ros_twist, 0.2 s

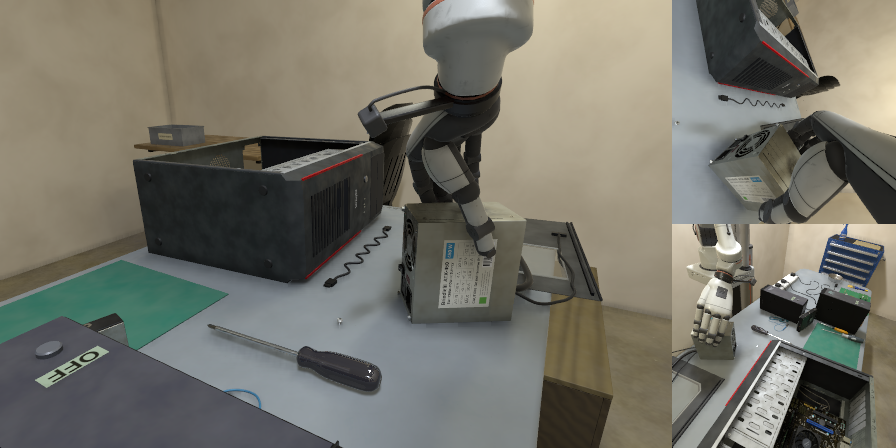R 488 425 132, 25 -29 -93, 77 64 1, 107, tips 22 2 177, 30 131 178, 5 131 179, -18 131 173, -39 131 153. Camera -50 318 314, 82 46 -33, 49 -87 -1

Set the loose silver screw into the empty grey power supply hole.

twist: {linear: {x: -0.001, y: 0.000, z: 0.118}, angular: {x: 0.00, y: 0.00, z: 0.00}}
gripper: {position: 0.113}
thumb: {thumb_x: 0.002, thumb_y: -0.012, thumb_z: 0.000}
index: {index_x: 0.000, index_y: 0.011, index_z: 0.000}
middle: {middle_x: 0.000, middle_y: 0.013, middle_z: 0.000}
ring: {ring_x: 0.000, ring_y: 0.013, ring_z: 0.000}
little: {little_x: 0.000, little_y: 0.013, little_z: -0.006}
